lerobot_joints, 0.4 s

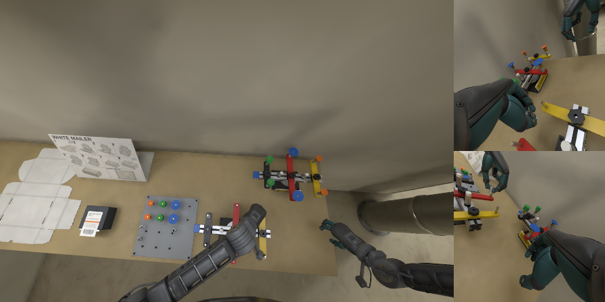R joints -42 102 -49 119 -78 -39 147, 155 -427 1053, 1 0 -100, 93 38 1, 38, tips 15 20 124, 24 73 126, 6 74 125, -10 40 66. L joints -10 7 -60 107 164 61 -162, 238 -127 1055, 0 0 -100, -72 69 0, 10, tips 15 -34 125, 24 -59 125, 7 -60 125, -10 -41 60. Torso joints 695. Base. Camera 219 -3 1835, 40 -2 -92, -5 -100 0
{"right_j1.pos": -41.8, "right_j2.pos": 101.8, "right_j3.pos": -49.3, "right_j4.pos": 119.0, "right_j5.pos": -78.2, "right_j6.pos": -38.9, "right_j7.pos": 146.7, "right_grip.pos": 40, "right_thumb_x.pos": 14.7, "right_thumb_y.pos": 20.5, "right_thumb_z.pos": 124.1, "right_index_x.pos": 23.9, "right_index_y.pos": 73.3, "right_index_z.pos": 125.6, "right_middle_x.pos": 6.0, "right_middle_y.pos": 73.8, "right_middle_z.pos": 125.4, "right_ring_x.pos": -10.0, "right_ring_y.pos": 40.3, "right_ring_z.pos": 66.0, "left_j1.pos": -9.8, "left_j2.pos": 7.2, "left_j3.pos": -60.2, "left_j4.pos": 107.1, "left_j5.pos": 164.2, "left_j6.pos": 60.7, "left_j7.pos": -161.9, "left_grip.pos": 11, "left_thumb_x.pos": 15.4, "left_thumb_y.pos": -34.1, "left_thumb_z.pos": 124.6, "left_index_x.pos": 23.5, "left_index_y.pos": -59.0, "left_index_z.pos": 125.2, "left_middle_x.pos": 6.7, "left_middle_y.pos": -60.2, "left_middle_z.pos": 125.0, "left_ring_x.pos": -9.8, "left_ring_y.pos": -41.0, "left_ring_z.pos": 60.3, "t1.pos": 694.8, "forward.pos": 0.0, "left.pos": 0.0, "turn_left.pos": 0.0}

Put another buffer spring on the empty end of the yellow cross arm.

{"right_j1.pos": -41.8, "right_j2.pos": 101.8, "right_j3.pos": -49.3, "right_j4.pos": 118.9, "right_j5.pos": -78.3, "right_j6.pos": -38.8, "right_j7.pos": 146.9, "right_grip.pos": 39, "right_thumb_x.pos": 14.6, "right_thumb_y.pos": 20.7, "right_thumb_z.pos": 124.1, "right_index_x.pos": 23.8, "right_index_y.pos": 73.8, "right_index_z.pos": 125.6, "right_middle_x.pos": 6.0, "right_middle_y.pos": 73.7, "right_middle_z.pos": 125.4, "right_ring_x.pos": -10.0, "right_ring_y.pos": 40.1, "right_ring_z.pos": 66.0, "left_j1.pos": -9.1, "left_j2.pos": -1.4, "left_j3.pos": -58.7, "left_j4.pos": 97.4, "left_j5.pos": 164.1, "left_j6.pos": 57.9, "left_j7.pos": -167.7, "left_grip.pos": 0, "left_thumb_x.pos": 15.3, "left_thumb_y.pos": -38.6, "left_thumb_z.pos": 123.6, "left_index_x.pos": 23.0, "left_index_y.pos": -58.1, "left_index_z.pos": 124.4, "left_middle_x.pos": 6.5, "left_middle_y.pos": -56.7, "left_middle_z.pos": 123.5, "left_ring_x.pos": -9.8, "left_ring_y.pos": -41.0, "left_ring_z.pos": 60.7, "t1.pos": 695.2, "forward.pos": 0.0, "left.pos": 0.1, "turn_left.pos": 0.0}
